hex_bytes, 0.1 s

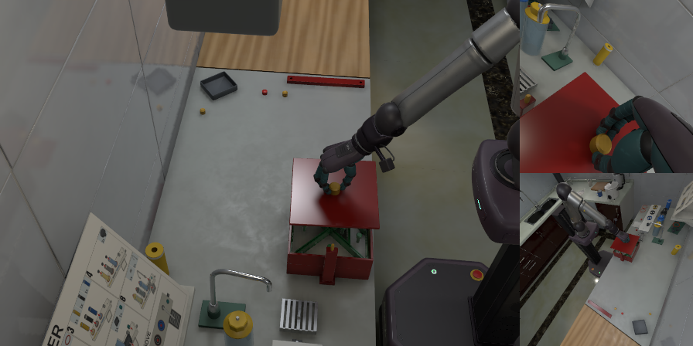R 178 1140 921, 0 100 0, -100 0 -9, 21, tips 15 26 124, 25 62 126, 7 62 126, -10 43 56, -22 42 51. Base. Camera 1363, 0 76 65, 100 0 0

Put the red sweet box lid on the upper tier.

8148037FB800800800EF5800800800800800800800800800800800800800800800800800800
